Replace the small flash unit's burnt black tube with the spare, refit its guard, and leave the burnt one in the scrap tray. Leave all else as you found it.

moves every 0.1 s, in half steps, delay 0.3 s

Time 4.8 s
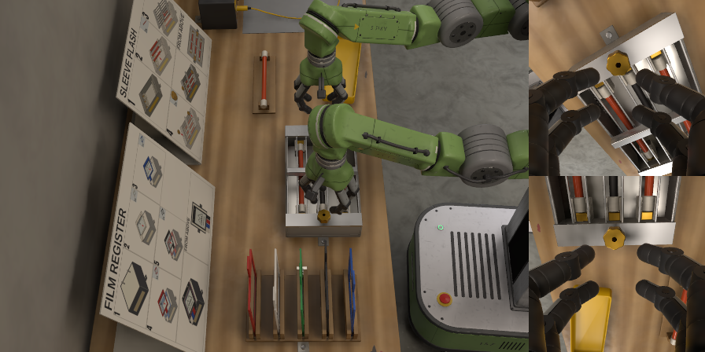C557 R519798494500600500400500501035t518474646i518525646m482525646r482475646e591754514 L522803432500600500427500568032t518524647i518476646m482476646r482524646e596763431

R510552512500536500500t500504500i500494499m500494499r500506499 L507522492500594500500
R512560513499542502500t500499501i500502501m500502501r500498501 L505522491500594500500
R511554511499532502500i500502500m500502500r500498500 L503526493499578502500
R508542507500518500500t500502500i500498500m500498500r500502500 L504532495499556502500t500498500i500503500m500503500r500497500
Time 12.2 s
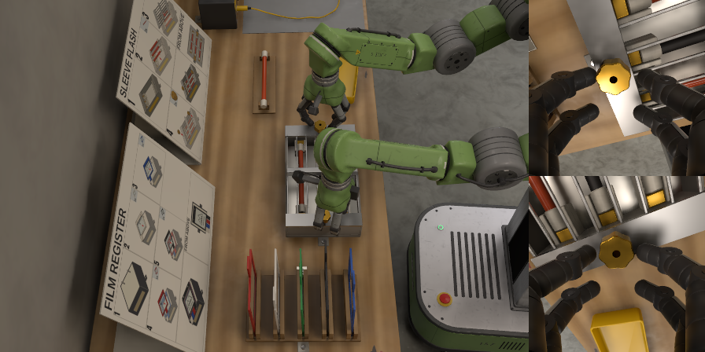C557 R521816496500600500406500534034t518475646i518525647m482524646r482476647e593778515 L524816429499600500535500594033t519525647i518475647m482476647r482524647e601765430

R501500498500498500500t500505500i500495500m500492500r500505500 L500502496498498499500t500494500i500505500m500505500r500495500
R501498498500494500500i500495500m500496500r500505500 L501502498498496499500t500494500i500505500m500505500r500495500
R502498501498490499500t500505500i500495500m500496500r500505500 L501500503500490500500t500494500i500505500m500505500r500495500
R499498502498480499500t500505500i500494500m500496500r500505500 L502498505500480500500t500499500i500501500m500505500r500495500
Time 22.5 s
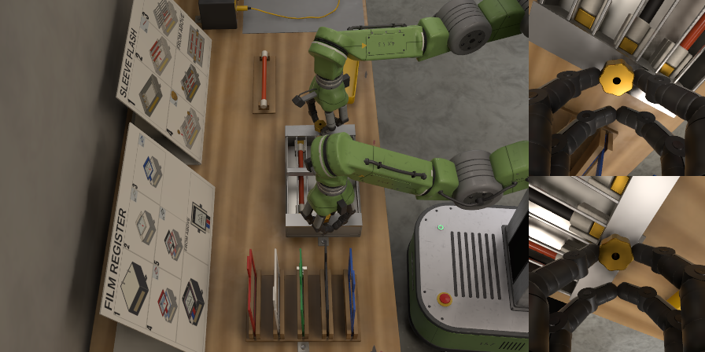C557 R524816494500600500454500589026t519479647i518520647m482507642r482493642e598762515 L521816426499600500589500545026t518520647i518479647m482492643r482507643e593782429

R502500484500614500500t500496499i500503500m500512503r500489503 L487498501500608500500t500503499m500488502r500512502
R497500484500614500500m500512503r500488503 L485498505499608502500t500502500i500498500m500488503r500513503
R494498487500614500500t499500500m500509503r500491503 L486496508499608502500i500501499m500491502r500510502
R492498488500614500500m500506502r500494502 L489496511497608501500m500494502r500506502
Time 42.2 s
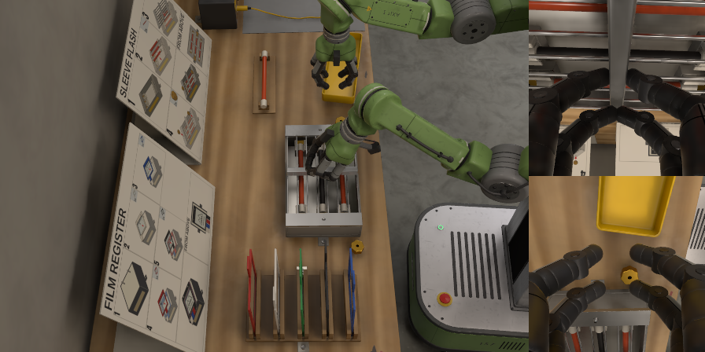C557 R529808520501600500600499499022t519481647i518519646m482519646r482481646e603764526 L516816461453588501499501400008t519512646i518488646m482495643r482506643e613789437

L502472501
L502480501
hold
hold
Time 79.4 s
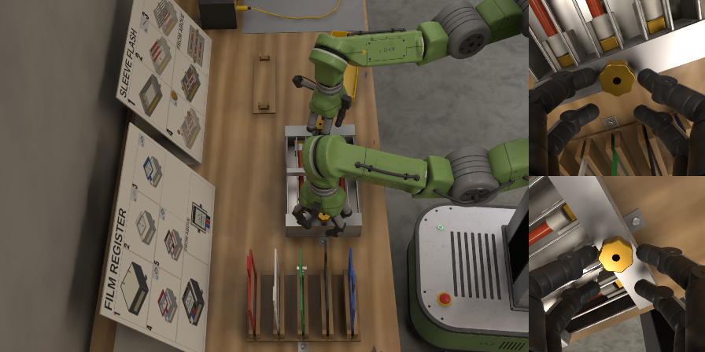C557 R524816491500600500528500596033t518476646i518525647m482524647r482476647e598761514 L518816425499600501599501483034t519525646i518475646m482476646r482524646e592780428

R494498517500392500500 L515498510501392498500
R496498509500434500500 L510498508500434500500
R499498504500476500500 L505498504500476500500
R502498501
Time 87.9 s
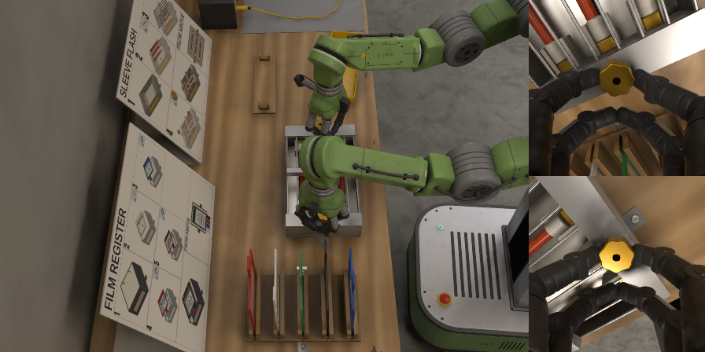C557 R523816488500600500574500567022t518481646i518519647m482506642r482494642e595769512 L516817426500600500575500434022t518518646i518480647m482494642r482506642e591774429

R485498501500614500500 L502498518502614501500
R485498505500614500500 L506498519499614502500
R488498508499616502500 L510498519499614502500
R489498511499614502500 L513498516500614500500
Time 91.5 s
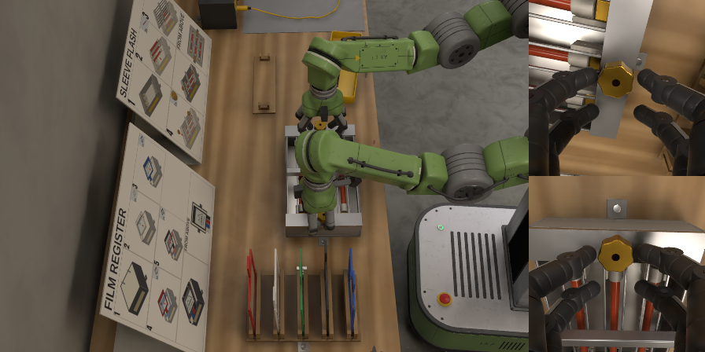C557 R521816487500600500597500526034t518475647i518525646m482524647r482476647e593768512 L515817428500600500538500407033t519525646i518476647m482476647r482524646e589777429

R511498515500382500500 L517498494500382500500
R508498518500382500500 L518500498500384500500
R506498519500382500500 L519498501501384498500
R501498520500384500500 L519498505501382498500
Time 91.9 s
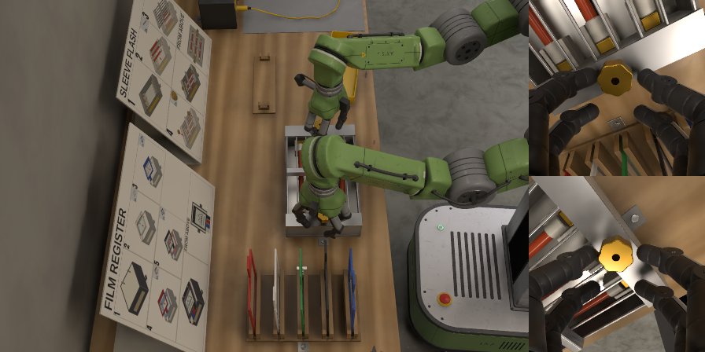C557 R524816490500600500540500592034t518475647i518525646m482524647r482476647e596766514 L518817425500600501596500472033t519525646i518476647m482476647r482524646e591781428

R497498518500384500500 L520498510498382499500
R496500516500392500500 L517498511498392499500
R496498509500432500500 L510498508500432500500
R499498504499476502500
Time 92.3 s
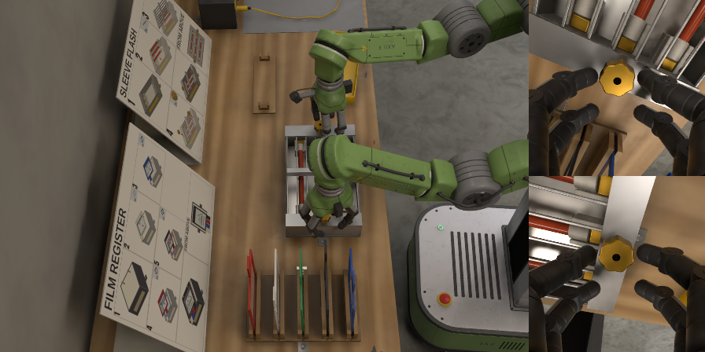C557 R524816494500600500454500589034t518475647i518525646m482524647r482476647e597763515 L522817426500600500582500558033t519525646i518476647m482476647r482524646e594782429

hold
hold
R502496501t500503500i500498501m500497500r500503500 Lt500498500i500504500m500503500r500498500
R504496501501502498500t500505500i500493501m500495500r500505500 L502498501500502500500t500495500i500506500m500506500r500495500
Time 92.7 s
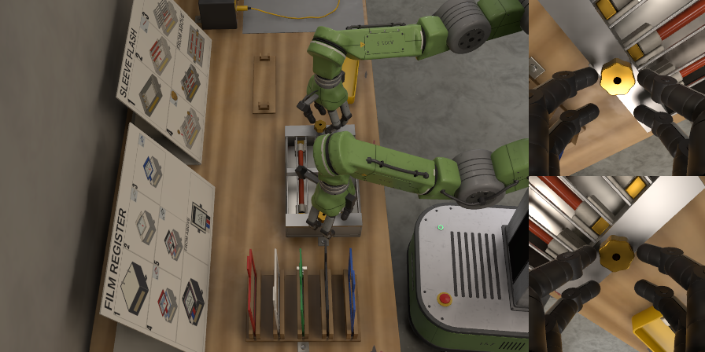C557 R523817495500600500429500571034t518475647i518525646m482524647r482476647e597761516 L523817427500600500561500579033t519525646i518476647m482476647r482524646e595782429

R504498501501506498500i500490500r500505500 L502498501500506500500
R503498499500510500500t500505500i500494500m500495500r500505500 L502498501500510500500t500495500i500506499m500506499r500495500
R503498497500520500500t501500500i500499500m500495500r500505500 L501498498500520500500t500501500i500501499m500505500r500495500
R506500496500536500500t500503499i500494498m500497499r500504499 L499498497500536500500t500501500
R507500492500570500500t500508497i500486495m500491496r500510496 L493498495500568500500t500494498i500509497m500506498r500495498
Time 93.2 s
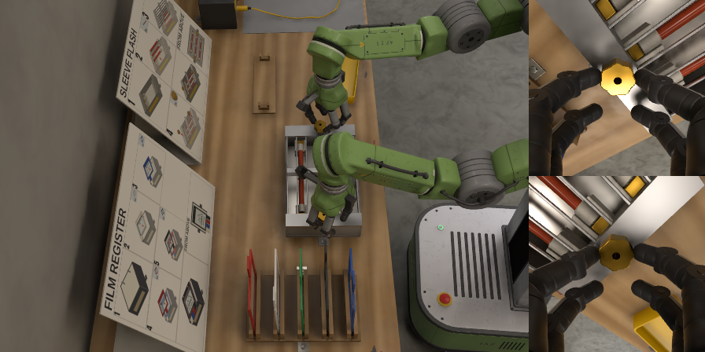C557 R523816495500600500432500573025t518479647i518520647m482520647r482480647e597761516 L523817427500600500563500577025t519521647i518480647m482481647r482520646e595782429

R509498486500600500500t500514495i500479492m500485493r500516493 L489498494499600502500t500488496i500517494m500512494r500489495
R506498483500612500500t500515495i500478491m500484494r500516493 L486498497499612502500t500486495i500522492m500515493r500485494
R502498484499614502500t500515495i500477491m500489496 L485498499500614500500t500486495i500522491m500513494r500487494
R497498484501614503500 L486496503500614500500m500507497r500492497
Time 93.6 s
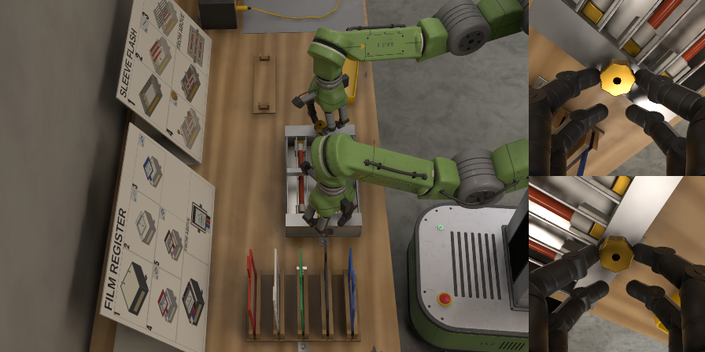C557 R524816493501600500466500594023t518480647i518519647m482513644r482488645e597764515 L521817426500600500589499546024t519520646i518480647m482487646r482515645e594780428

R495498485500614500500 L487496506500614500500
R492498488500614500500 L488498510502616501500
R488498491500614500500 L491498514501614503500
R488498493500616500500 L494496515499614502500
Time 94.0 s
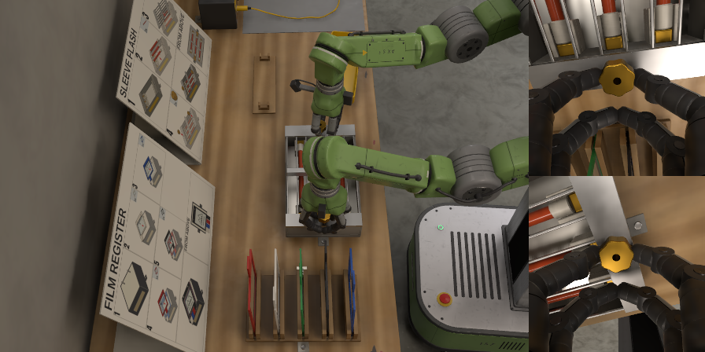C557 R523816489500600500550500587022t518481647i518519647m482506642r482494642e596767513 L517817425500600500592500462021t519518646i518481646m482495642r482507642e591775428

R486498497499614502500 L497496518500614500500
R487498501499614502500 L502498518500614500500
R485498505500614500500 L506498517499616502500
R486498508500614500500 L511498517499616502500
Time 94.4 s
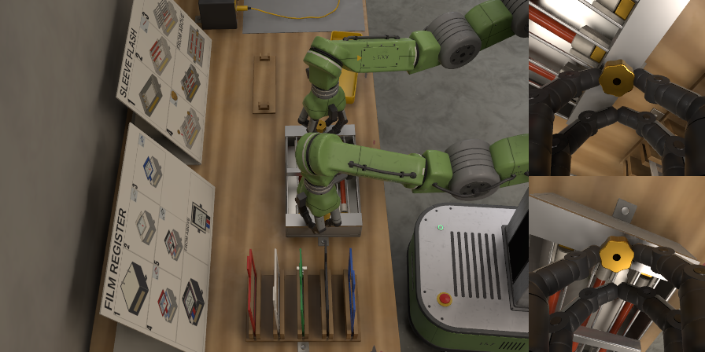C557 R520816487501600500599499517022t518481647i518519647m482506642r482494642e592770511 L515817428500600500530500405021t519519646i518481646m482495642r482507642e590772429

R489498511502616501500 L513498516500614500500
R492498514502614501500 L515498512500614500500
R494498517499614502500 L518498509500614500500
R497498518499614502500 L521498506500614500500
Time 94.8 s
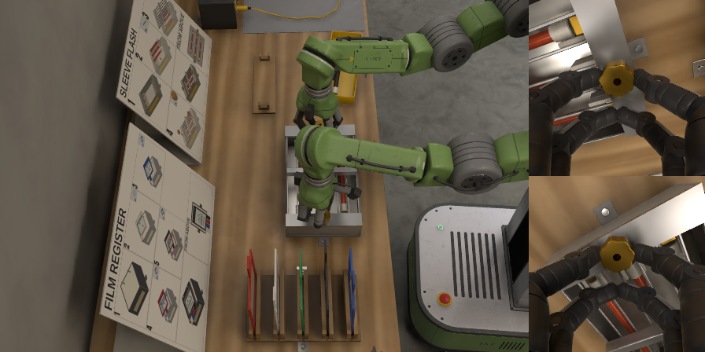C557 R517816488500600500576500435022t518481647i518519647m482506642r482494642e588771511 L515817432500600500446500416021t519519646i518481646m482495642r482507642e592769431

R502498518500614500500 L520498503500614500500
R506498517500614500500 L520498499500614500500
R509498516500614500500 L521498495499614502500
R511500515500614500500 L519498490499614502500
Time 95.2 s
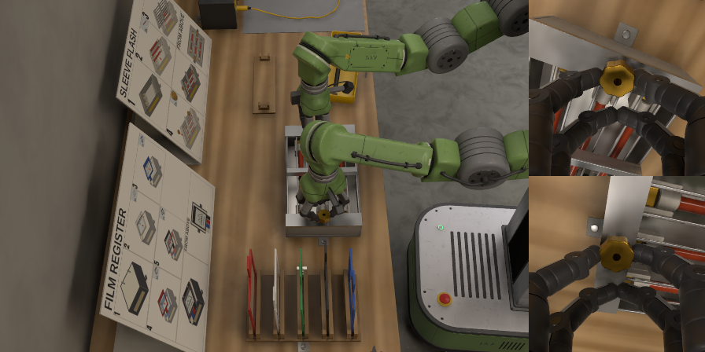C557 R515816492500600500500500400022t518481647i518519647m482506642r482494642e587774513 L519817434500600501401500488021t519519646i518482646m482495642r482507642e596766431

R514500514500614500500 L516498487498614499500
R517498511500614500500e501508503 L512498485498614499500e506496496
R519498507500610500500t500511496i500482494m500495498r500505498 L510498485500610500500t500489496i500515494m500505498r500495498e504506495
R516498504500590500500t500504499i500494498m500498499r500502499e504510501 L507498488500588500500t500496499i500505498m500502499r500498499e501502496
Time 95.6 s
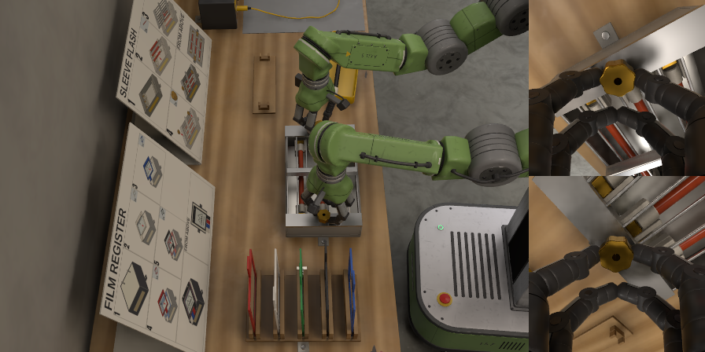C557 R517816495500600500423500436022t518481647i518519647m482506642r482494642e589777514 L522817433500600501427499568021t519519647i518482646m482495642r482507642e600763431

R512498502500560500500t500499500i500501500m500501500r500499500 L504498491500558500500t500501500i500499500m500499500r500501500
R504500501500506500500t500499500i500501500m500501500r500499500 L503498499500508500500t500501500i500499500m500499500r500501500
R496500500500454500500t500498500i500501500m500502500r500498500 L501498509500456500500t500501500i500498500m500498500r500502500
R490498498500416500500t500498500i500502500m500502500r500498500 L499500515500416500500t500502500i500498500m500498500r500502500
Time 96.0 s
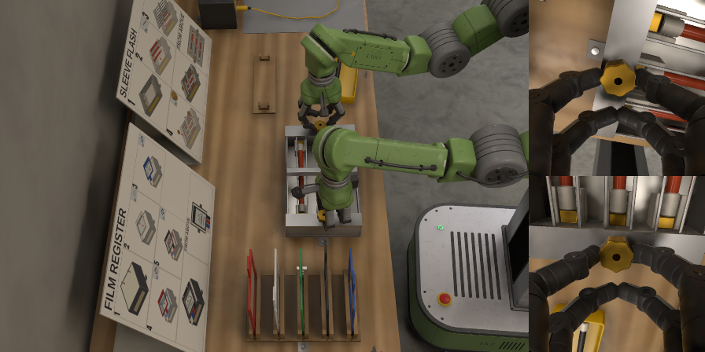C557 R520816496500600500400500505024t518480647i518519647m482507642r482494642e591780515 L524817430500600501491499600023t519520647i518481646m482494642r482507643e601763430

R486498497500392500500t500495499i500505499m500508501r500492501 L496498516500392500500t500505500i500495500m500492501r500508501
R486498492500384500500t500497499m500512502r500488502 L492498514500384500500i500495500m500487503r500511503
R489498489500382500500i500502499m500512503r500487503 L489498513500382500500t500502499i500497500m500487503r500512503
R493498485500382500500m500509503 L486498510500382500500t500499500m500490503
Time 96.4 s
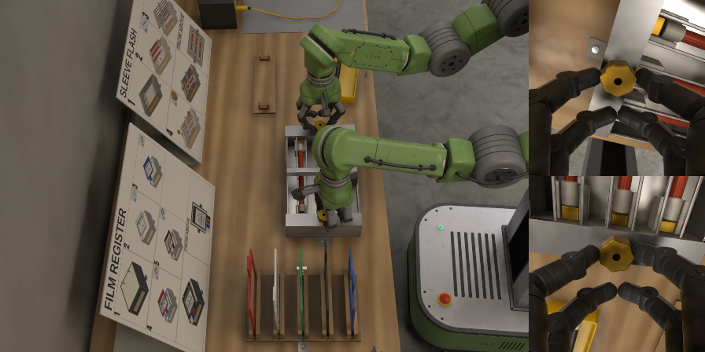C557 R518817496500600500406500465029t518478647i518522648m482509643r482491643e589777514 L523817432500600501453499588028t519523647i518479647m482492642r482510643e600766431

R497498484500384500500m500506502r500494502 L485498505500382500500m500494502r500506501
R499498485499384502500 L484498503500384500500i500501500
R504498484499382502500 L485498499500384500500
R508498484500382500500 L488498493500382500500m500499500
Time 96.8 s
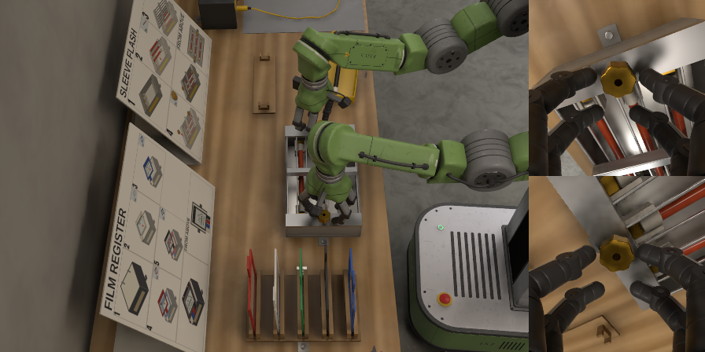C557 R515817493501600500470500405034t518475646i518525646m482522646r482478646e587773513 L520817434500600500402500518035t519525647i518475647m482478646r482522646e596770431

R512498485500382500500r500499500 L489498489500382500500
R515498489500384500500 L490498488500382500500
R516498491500384500500 L492498486500382500500
R519498494500382500500 L497498484500384500500
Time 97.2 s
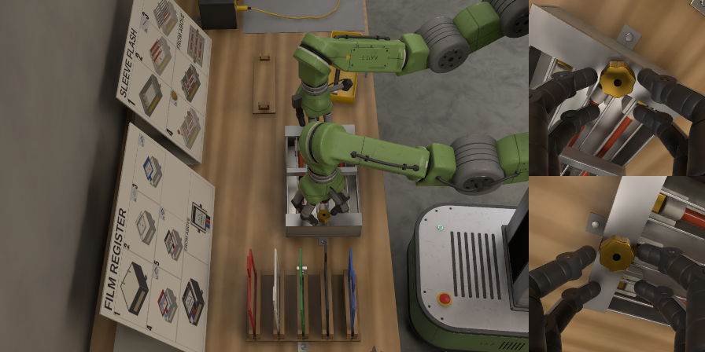C557 R516816489500600500556500417034t518475646i518525646m482524646r482476646e588771511 L516817433500600500425500434033t519525647i518476647m482476646r482524646e591773431

R520498499500382500500 L503498482500384500500
R520498503500382500500 L508498484500382500500
R519498505500382500500e507496503 L509498486500382500500e502504494
R517500511500382500500e504502501 L513498488500382500500e507498494
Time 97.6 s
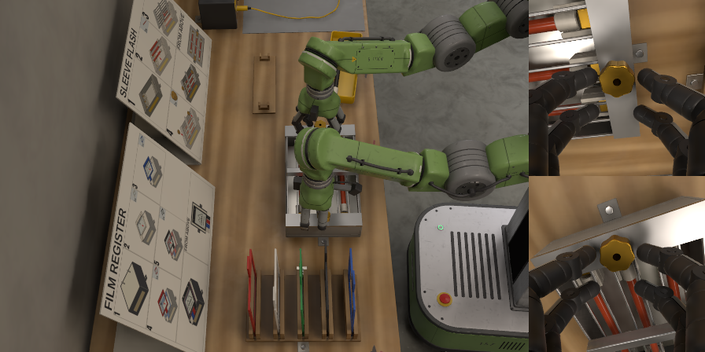C557 R519816487500600500600500492034t518475646i518525646m482524646r482476646e592770511 L515817429500600500505500400033t519525647i518476647m482476646r482524646e589777430

R516500515500384500500e503504503 L517498489500384500500e510498495
R513500516500384500500e505506504 L517500494500384500500e512500496
R510498519500382500500 L520498499500382500500
R506498519500382500500 L521498501500382500500
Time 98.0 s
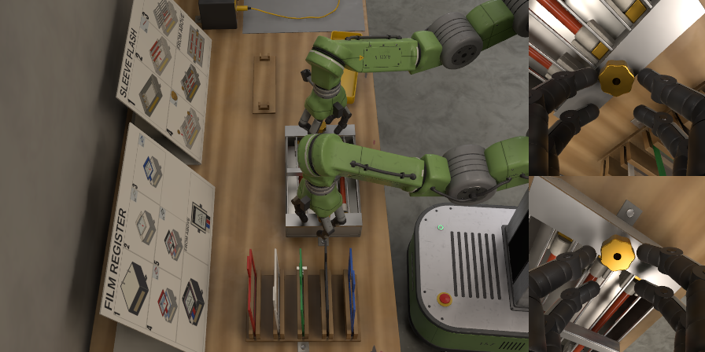C557 R523817489500600500569500573034t518475646i518525646m482524646r482476646e595770513 L517817426500600500581500442033t519525647i518476647m482476646r482524646e591778428

R502498518500382500500 L520500503500382500500
R497498518500382500500 L518498509500384500500
R494498517500392500500 L515498512501392498500
R496500511500432500500 L510498508501432498500
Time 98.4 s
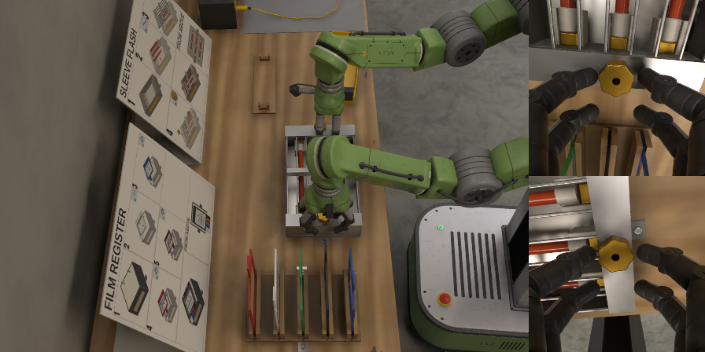C557 R524816492500600500486500599034t518475646i518525646m482524646r482476646e597768515 L521817425500600500596500527033t519525647i518476647m482476646r482524646e594781428

hold
L502498501
hold
Rt500502500i500498500m500498500r500502500 Lt500496500i500503500m500502500r500498501
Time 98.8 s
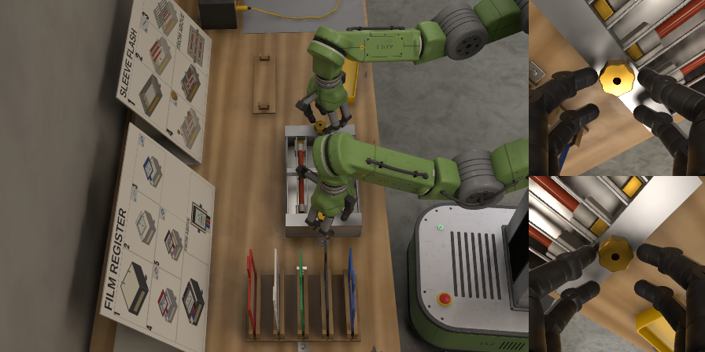C557 R523817495500600500429500571034t518475646i518525646m482524646r482476646e597766516 L523817427500600500561499579033t519525647i518476647m482476646r482524646e595782429

R504498500t500507500i500492500m500496500r500504500 L502498501499500502500t500494500i500505500m500505500r500493501
R504498500500502500500t500509500i500494500m500496500r500504500 L502498501499502502500t500494499i500505500r500496500
R504498501500506500500t500504500i500495500m500496500r500504500 L503496499499506502500t500494500i500505500m500505500r500494500
R502498501500510500500t500499500i500501500m500496500r500504500 L501498498500510500500t500499500i500501500m500505500r500495500
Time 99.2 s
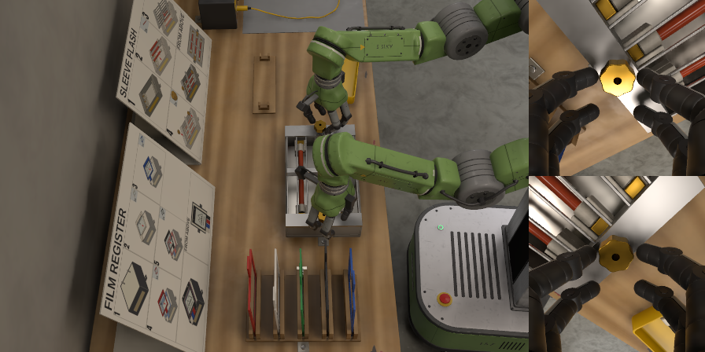C557 R523817495500600500430500571029t518478646i518523646m482522646r482477646e597766516 L523817427500600500561500579028t519522647i518478647m482477646r482522647e595782429

R504500500500520500500m500496500r500504500 L499498497498520499500t500498499i500502499m500502500r500498500
R506500496500536500500m500496500r500504500 L497498497498536499500t499493497i500509497m500506498r500493497
R507498492500562500500t500507498i500491497m500495498r500506498 L493498495500566500500t499487495i500516494m500513495r500487494
R507496488500584500500t500512496i500483494m500488495r500512495 L490498492500594500500t500484494i500521492m500517492r500483492
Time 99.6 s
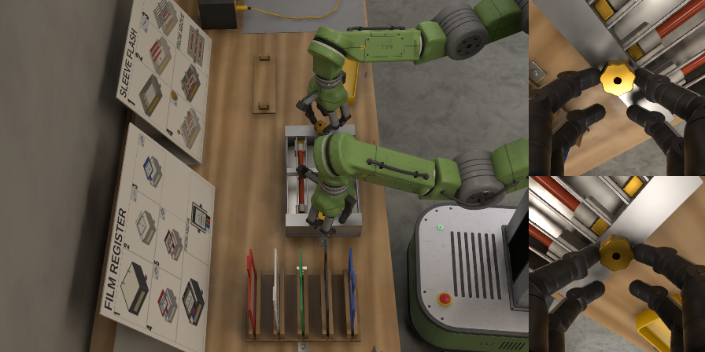C557 R523816495500600500436500577027t518479647i518521647m482518646r482482646e597766515 L522817426500600500568500573025t519521647i518480647m482483646r482516647e595782429

R505498487500594500500t500516494i500478491m500484492r500516492 L487498495499608502500i500520492m500513494
R503500486500598500500i500479492m500487494r500512494 L485498499499610502500t500484494i500521492r500492497
R501498485500598500500t501515495m500492497r500508497 L487498501500610500500i500520492m500507497
R499498487500598500500 L487498506500610500500
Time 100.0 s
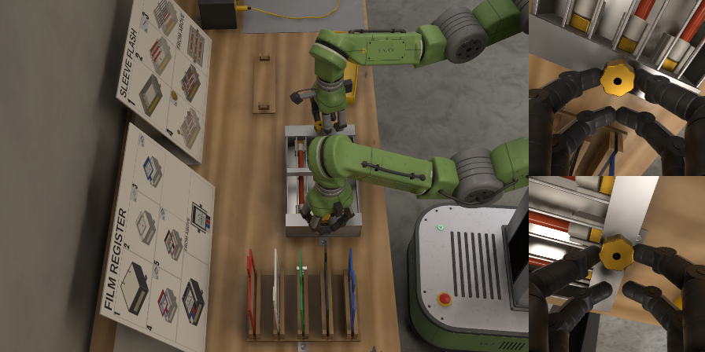C557 R524817492500600500489500599022t518481646i518519646m482507642r482493642e597769514 L520817425500600500598500517021t519519647i518482646m482494642r482506642e593779428

R496498488500598500500 L488496508500610500500
R493498489500598500500 L491496512499610502500
R490500492499598502500 L492498514499610502500
R491500495501598503500 L496498516498610499500
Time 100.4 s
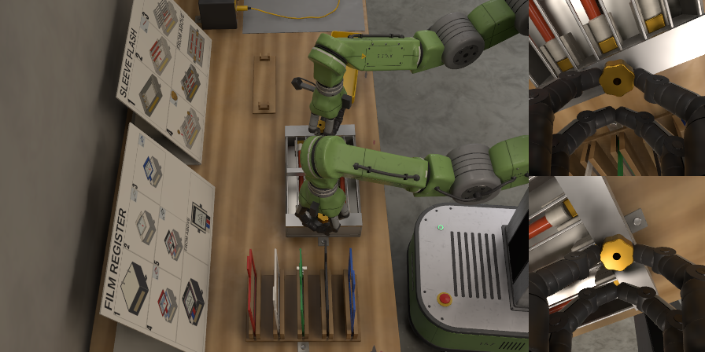C557 R523817489501600500560500580022t518481646i518519646m482506642r482494642e595771513 L516817426500600500579500438021t519518647i518481646m482493642r482505642e591775429

R490498498502598501500 L500498517498610499500
R487500499500598500500 L502498518500610500500
R489500502500598500500 L506498517500610500500
R490498505500598500500 L511498515500610500500
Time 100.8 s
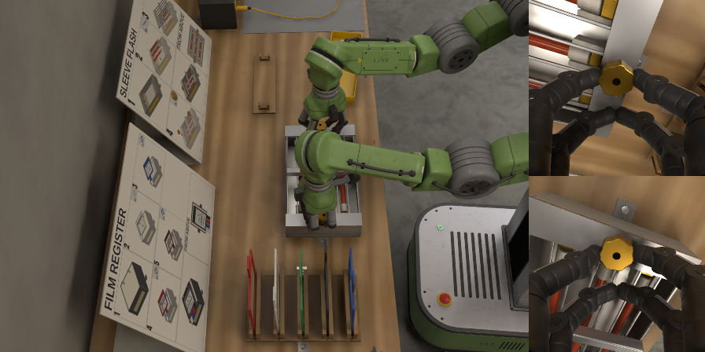C557 R520817487500600501598500518022t518481647i518519646m482506642r482494642e592772511 L515817429500600500506500400021t518518646i518481646m482493642r482505642e590772430

R490500509500598500500 L514498514500610500500
R492500510499598502500 L517498513500610500500
R493498512499598502500e495506502 L518498509499610502500e518466503
R495498513500598500500e490504505 L519498505499610502500e519468501
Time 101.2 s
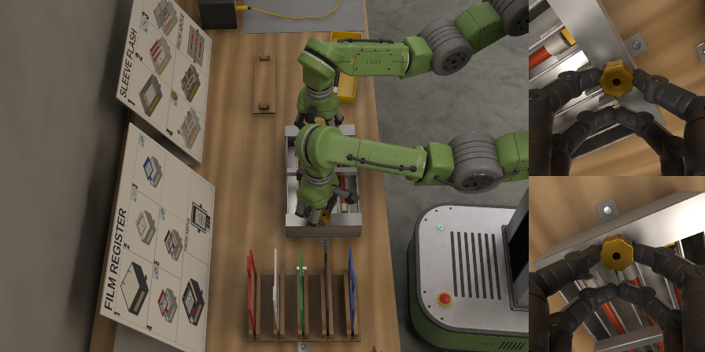C557 R517817488501600500585500447022t518482647i518519646m482506642r482494642e588773511 L516817433500600500430500429021t518518647i518481646m482493642r482505642e592769431

R499500515500598500500 L521498501498610499500
R501500515500598500500 L520498497498610499500
R503500516500598500500 L519498494500608500500
R507500515500598500500 L519498490500610500500
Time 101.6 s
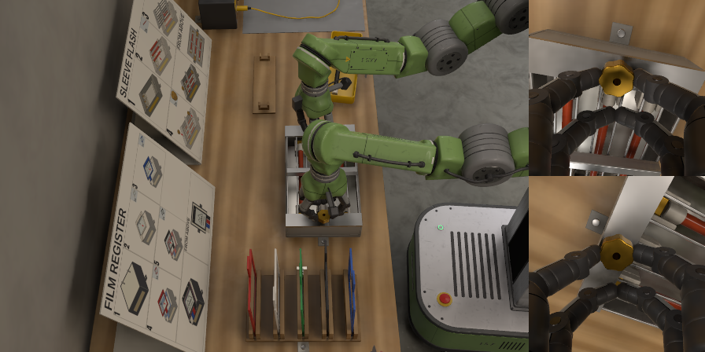C557 R515817490500600500525500403022t518481647i518519646m482506642r482494642e587774512 L519817434499600500400499505021t518518647i518481646m482493642r482505642e597764431

R510498514499596502500e500506504 L516498487500610500500e508500497
R510500512500596500500e506508507 L512498485498608499500e506510496
R513500511500592500500e506510507 L510498485498598499500e501506496
R514500508500584500500e507510505 L508498486500586500500e501498496
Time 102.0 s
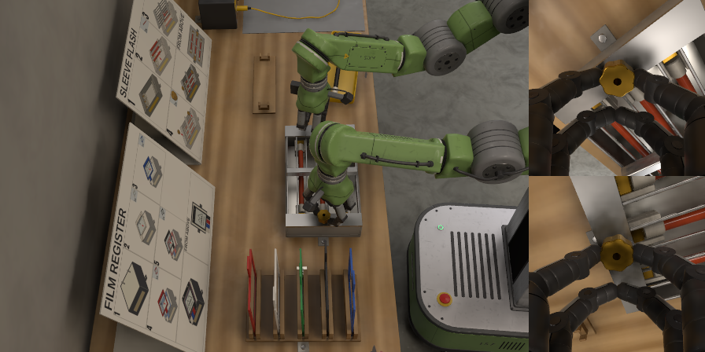C557 R516817494500600500453500412022t518482647i518519646m482506642r482494642e587776513 L523817432500600500437499578021t519518647i518481646m482493642r482505642e600762431

R513500505500572500500e507508505 L503498486500574500500e499502497
R511498504500562500500 L502498488500562500500
R509498504502554501500 L501498492500554500500
R509498504502548501500 L501498492500548500500
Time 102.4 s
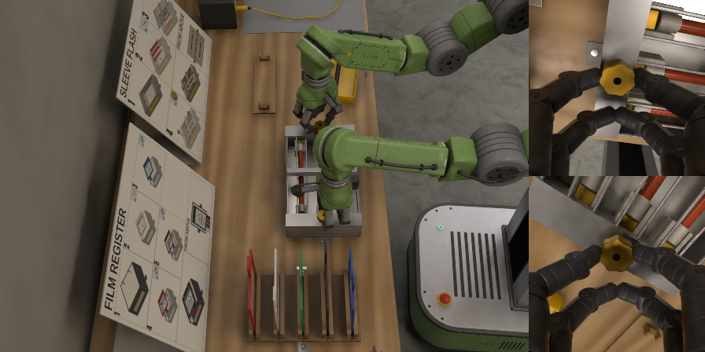C557 R518817496500600500410500457022t518482647i518519646m482506642r482494642e589778514 L524817430500600500499500600021t520519647i518481646m482493642r482505642e601763430

R508498501500540500500 L500498494499540502500
R506498500500530500500 L501500496497530501500
R506498502500516500500 L505500498498516499500
Rt501515494i501480493
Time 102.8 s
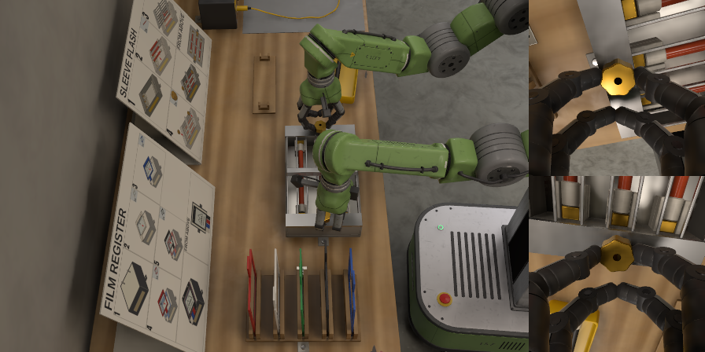C557 R519817496500600500400500492022t518481647i518519646m482506642r482494642e590779515 L523817428499600500534500594022t520519647i518481646m482493642r482505642e601761429

hold
hold
Rt500508497i500490497m500497499r500503499 L508498497t499492498i500511497m500504499r500497499
R503496499t500499500i500499500m500499500r500501500 Lt500499500i500501500m500501500r500499500
Ri500501500m500501500r500499500 L507496498t500501500i500499500m500499500r500501500
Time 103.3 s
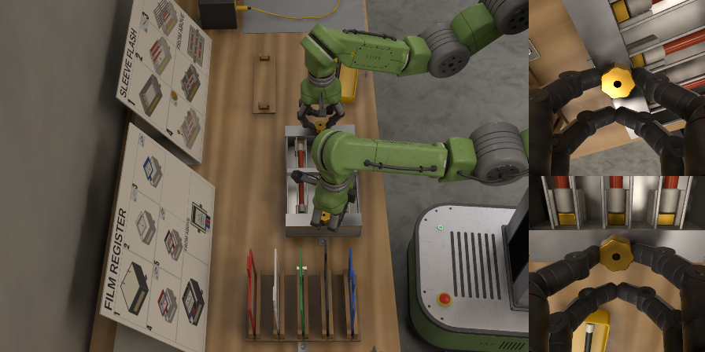C557 R520817496501600500400501498022t518481647i518519646m482506642r482494642e590780515 L523817428499600500541501591022t520519647i518481646m482493642r482505642e601761430

R504492500t500499500i500502500m500502500r500498500 L507494498t500501500i500498500m500498500r500502500
R504480500499500502500t500499500i500502500m500502500r500498500 L505482498t500501499i500498499e496502499
R504464500500496504500t500501500i500499500m500500499r500500499e499492502 L503468499501496503500t500498499i500502499m500501499r500499499e496504499
R509454499501486515500t500496500i500504500m500507501r500493501 L499456497502486511500t499503499i500496500m500494501r500506501e509508499
R512448496503474527500t501490500i500510500m500517503r500483503 L498450495501474520500t499509500i500490501m500484503r500518503e520520497
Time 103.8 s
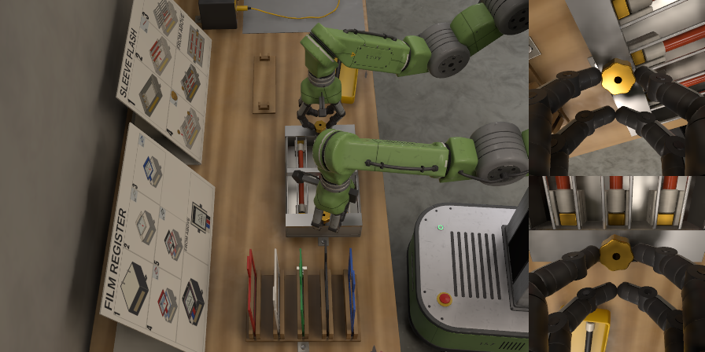C557 R520815496500600500400500498027t517479647i518522647m482508643r482492643e590779514 L523815427499600500541501591028t520522648i518479647m482491643r482507643e601761429

R516446497506466534500t501485500i500516500m500524504r500476504 L497444492504466529500t499515500i500484501m500477504r500525504
R519446496507462537500i500512500m500521503r500480503 L497442490507460533500t499511500i500488500m500479503r500522503
R517446494511462538500i500506499r500487501 L495442490511460534500r500514501
R515450493514464537500m500507500 L493446489511462534500m500493500
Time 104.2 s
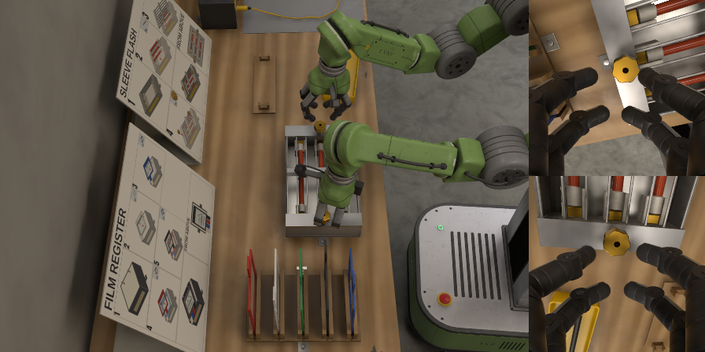C557 R521804495481598501404482481044t518470647i518530647m482522645r482478645e596782514 L522805426485599500524503597043t519530647i518471647m482478645r482521645e606765429

R512458496514472531500m500503500r500497500 L495458492511468528500r500504500
R508468497510478523500r500498500 L497470497510478519500
R504482500506488513500 L499484497505490510500
L500494500
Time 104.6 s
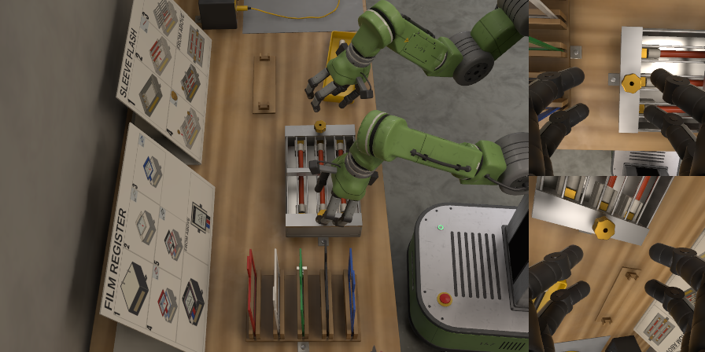C557 R524793494455589501420461454056t518464647i518536646m482535646r482465646e606788514 L520793424461592500495498600056t519536647i518464647m482465647r482535646e613769429

hold
hold
hold
hold
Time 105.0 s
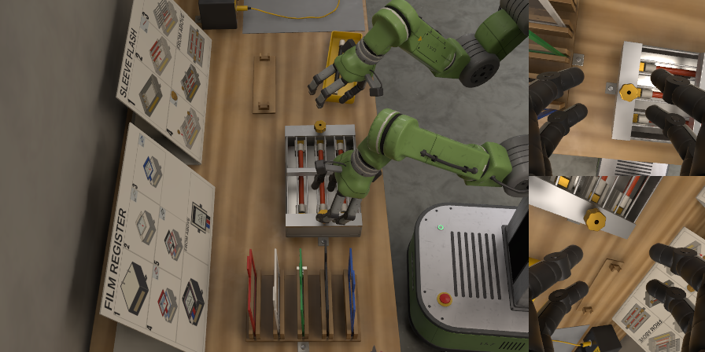C557 R524791494450587501425457449056t518464647i518536646m482535646r482464646e608789515 L519791423457590501491495599056t519536647i518464647m482464646r482536646e614770429

hold
hold
R502498501
hold
